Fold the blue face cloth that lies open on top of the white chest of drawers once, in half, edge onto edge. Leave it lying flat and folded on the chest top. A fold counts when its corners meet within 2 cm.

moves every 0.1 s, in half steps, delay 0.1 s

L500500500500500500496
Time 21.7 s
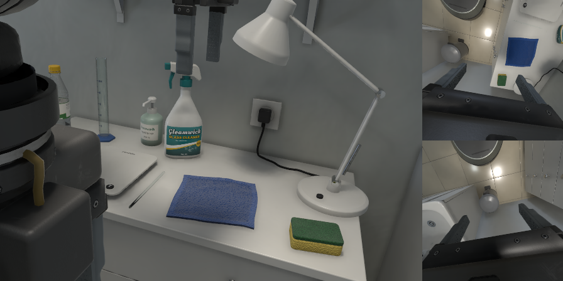C523 R476549280500600500532500595110e420455247 L497524378500600500532500595110e439450405

L505504513500498500500
L516514537500496500488
L524538555500494500500
L528568564500494500493
L527592561500492500500
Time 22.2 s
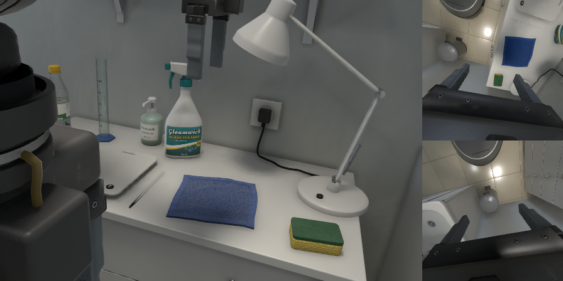C523 R476549280500600500532500595110e420455247 L500528385500600500529500596092e440452407

L522604552500490500492
L518610540500490500500
L513612532502492499493
L510614526502492499500
L510614522499490498492
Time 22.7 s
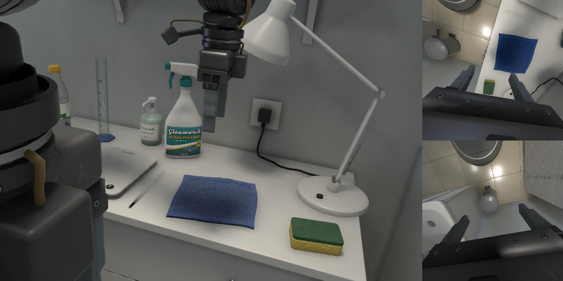C523 R476549280500600500532500595110e420455247 L505554396499600500522500597076e448466417

L510616522499490498500
L508616518499490498496
L506606515502492499500
L506588511500494500500
L503556505
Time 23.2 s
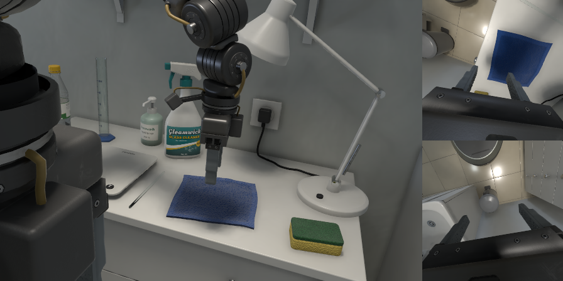C523 R476549280500600500532500595110e420455247 L507580401500600500515500599064e455482422

L499526503499498498500
hold
hold
hold
hold
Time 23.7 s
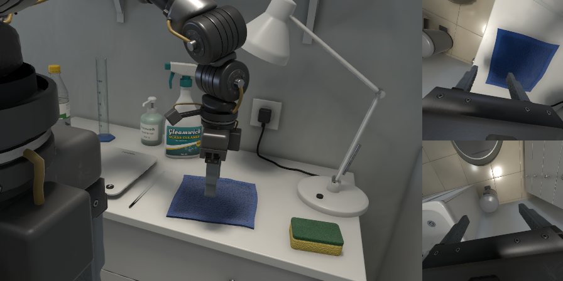C523 R476549280500600500532500595110e420455247 L507587401500600500513500599064e457486422

L502502499500500500491
L500516500
L501534502500500500475
L501556502
L501568502500500500483
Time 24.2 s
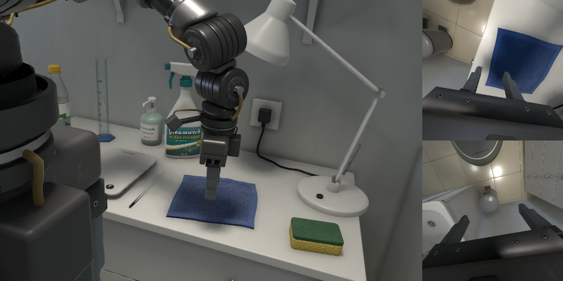C523 R476549280500600500532500595110e420455247 L507591402500600500513500599041e458487422

L500564500
L500552500
L500538500
L500530500
L500524500
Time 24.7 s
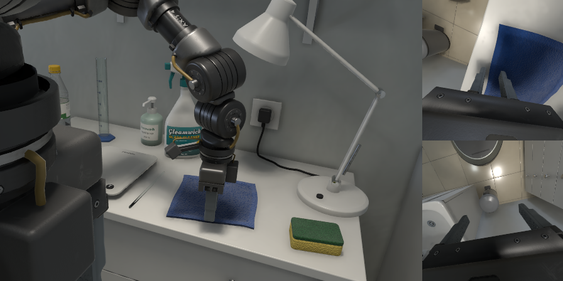C523 R476549280500600500532500595110e420455247 L507604402500600500513500599030e463495421

L500518500
L500512500
L499508498500500500492
L499508498
L499508498500500500485
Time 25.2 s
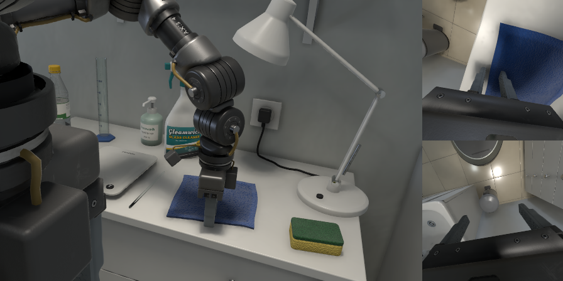C523 R476549280500600500532500595110e420455247 L507608402500600500513500599024e464497420

L498508496
L498508496498500501492
L498508496
L498508496
hold
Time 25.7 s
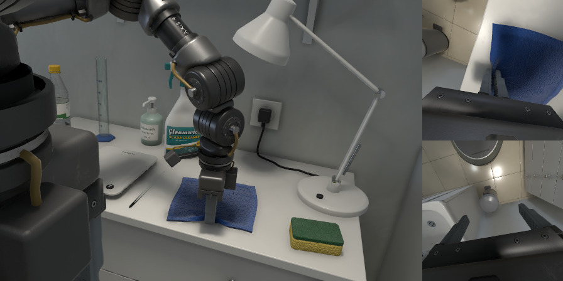C523 R476549280500600500532500595110e420455247 L507608401500600500513500599007e464497420

L498508496
L498506496
hold
L499504498
L498500501
L501482511500500500500
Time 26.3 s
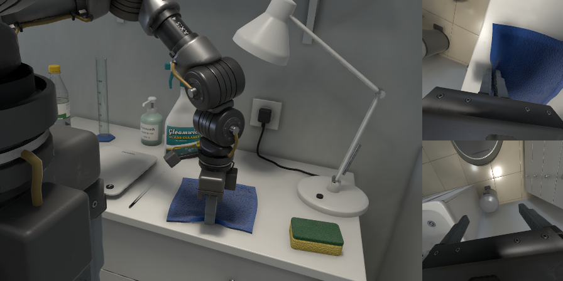C523 R476549280500600500532500595110e420455247 L507608401500600500513500599007e464497420

L502464524503500501495
L503454535506500499500
L504458537506500499500
L503474526
L501488511503500501500
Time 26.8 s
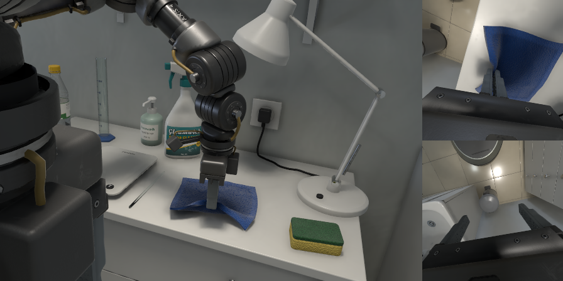C523 R476549280500600500532500595110e420455247 L508600406501600503513497599004e461493422

hold
L500500500
hold
hold
hold
hold
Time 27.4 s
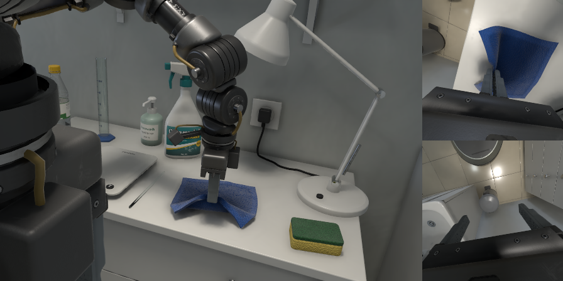C523 R476549280500600500532500595110e420455247 L508599408500600504513496599004e460492422

L503488519504500500500
L505478538508500498500
L508476552512500498500
L508484555512500498500
L508494557515500499500
L508502557515500499500
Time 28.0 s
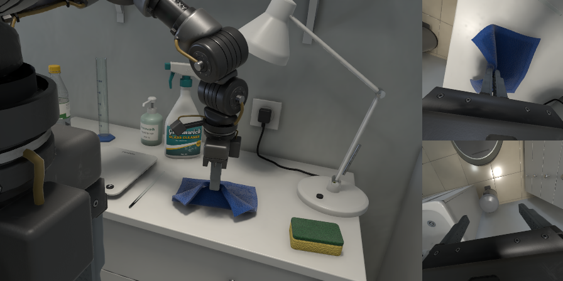C523 R476549280500600500532500595110e420455247 L509595417501599510513490599004e459490423

L508510555515500499500
L507516553514500497500
L506524549514500497500
L506530545512500498500
L505536538511500499500
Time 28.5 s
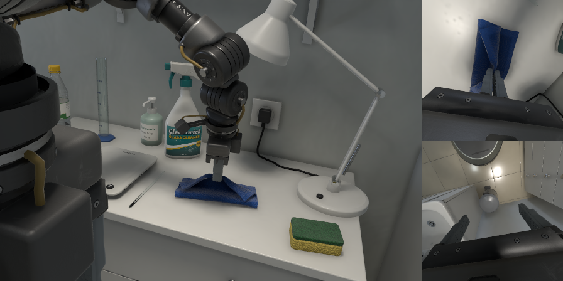C523 R476549280500600500532500595110e420455247 L511598430503598522513478597004e460492422

L503536530508500498526
L502520517
L501500506
L500490500
hold
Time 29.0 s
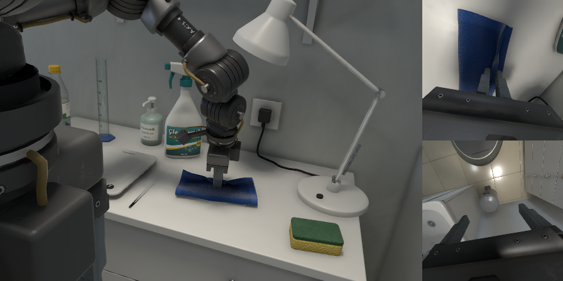C523 R477549280500600500532500595110e420455247 L512604436504596527513473595020e462496422

hold
hold
hold
hold
hold
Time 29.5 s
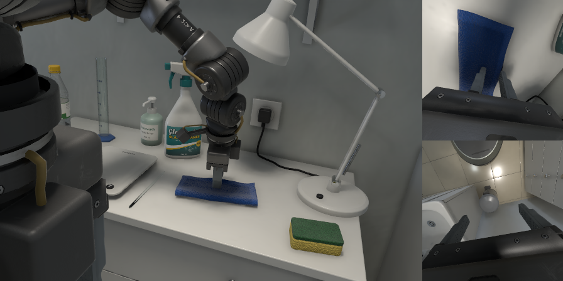C523 R477549280500600500532500595110e420455247 L512604436504596527513473595030e462496422

hold
L501488497
L500474491501500502515
L496464477
L493462458500500500537
L490458440
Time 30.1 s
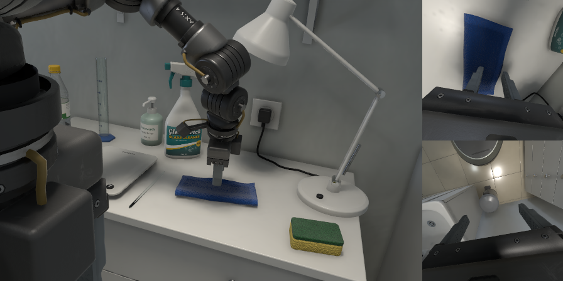C523 R476549280500600500532500595110e420455247 L511599434503596527513473595048e462493421

L489454426497500499533
L488446420494500501500
L489442422490500503529
L492438436488500502500
L493444454488500502500
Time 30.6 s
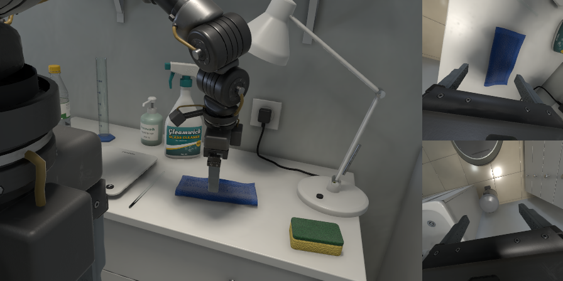C523 R476549280500600500532500595110e420455247 L509586416503597523513477596109e460484419

L495464475
L497486490496500502500
hold
hold
hold
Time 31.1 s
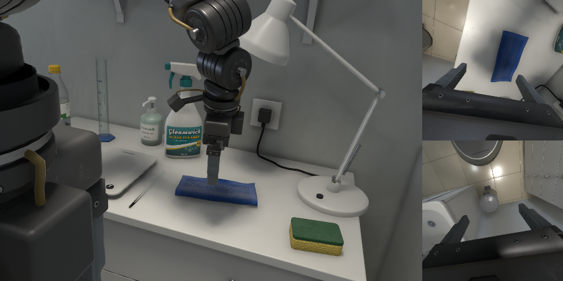C523 R477549280500600500532500595110e420455247 L508580411502598518513482597110e457480418

hold
hold
hold
hold
hold
hold
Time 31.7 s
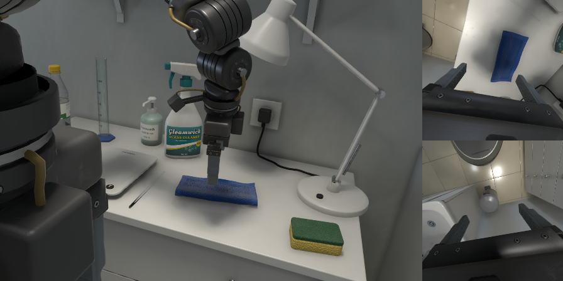C523 R476549280500600500532500595110e420455247 L508580411502598518513482597110e457480418

hold
hold
hold
hold
hold
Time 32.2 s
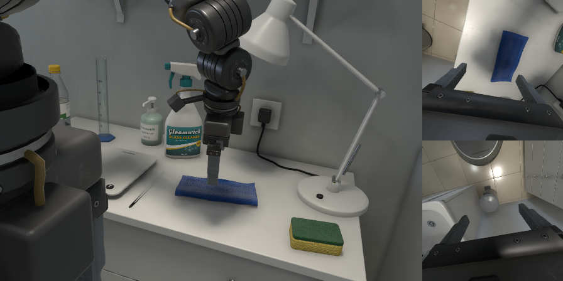C523 R476549280500600500532500595110e420455247 L508580411502598518513482597110e457480418

done
